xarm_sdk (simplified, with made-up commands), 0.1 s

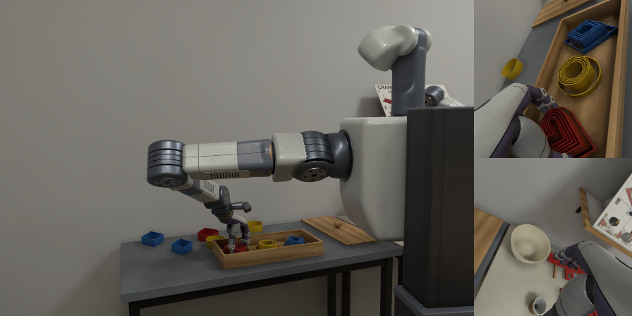R 556 -285 1141, 0 0 -100, 100 0 0, 96, tips 15 -12 123, 21 106 124, 4 106 125, -13 107 122, -28 104 102. L 430 382 840, 0 0 -100, -82 57 0, 66, tips 16 -2 125, 24 -83 126, 6 -83 125, -10 -43 56, -22 -41 51. Base. Camera -766 445 1281, 99 -5 -11, -6 -100 -3
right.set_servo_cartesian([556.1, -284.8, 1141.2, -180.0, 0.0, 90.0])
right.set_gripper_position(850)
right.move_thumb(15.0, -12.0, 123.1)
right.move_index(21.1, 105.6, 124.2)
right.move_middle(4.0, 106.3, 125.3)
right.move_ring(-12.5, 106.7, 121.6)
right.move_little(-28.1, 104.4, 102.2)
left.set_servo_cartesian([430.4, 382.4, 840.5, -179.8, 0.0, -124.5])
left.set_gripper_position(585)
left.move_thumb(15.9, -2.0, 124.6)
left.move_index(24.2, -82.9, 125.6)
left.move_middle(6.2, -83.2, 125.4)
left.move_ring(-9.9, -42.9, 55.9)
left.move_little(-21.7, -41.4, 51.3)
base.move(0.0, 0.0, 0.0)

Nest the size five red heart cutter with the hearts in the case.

left.set_servo_cartesian([430.3, 382.5, 840.5, -179.8, 0.0, -124.5])
left.set_gripper_position(622)
left.move_thumb(15.9, 1.0, 124.6)
left.move_index(24.2, -86.4, 125.6)
left.move_middle(6.2, -86.2, 125.4)
left.move_ring(-10.1, -43.2, 55.7)
left.move_little(-21.0, -40.6, 52.1)
base.move(0.0, 0.1, 0.0)
